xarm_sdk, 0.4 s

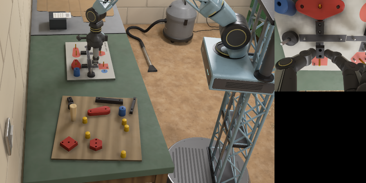R 734 -173 923, 0 0 -100, 17 -99 0, 18, tips 0 -22 176, 30 111 166, 0 19 178, -30 111 167. Base. Camera 541 1535 2031, -3 -79 -61, -100 -3 9
arm.set_servo_cartesian([733.6, -172.9, 922.7, -179.8, -0.1, 9.7])
arm.set_gripper_position(98)
arm.move_thumb(0.0, -21.7, 175.8)
arm.move_index(30.3, 111.5, 166.5)
arm.move_middle(0.0, 19.2, 178.5)
arm.move_ring(-30.3, 111.3, 167.1)
base.move(0.0, 0.0, 0.0)

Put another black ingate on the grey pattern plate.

arm.set_servo_cartesian([733.0, -172.6, 919.8, -180.1, -0.2, 9.7])
arm.set_gripper_position(15)
arm.move_thumb(0.0, -18.4, 174.9)
arm.move_index(30.3, 112.3, 166.0)
arm.move_middle(0.0, 14.6, 176.5)
arm.move_ring(-30.3, 111.9, 166.3)
base.move(0.2, 0.0, 0.0)
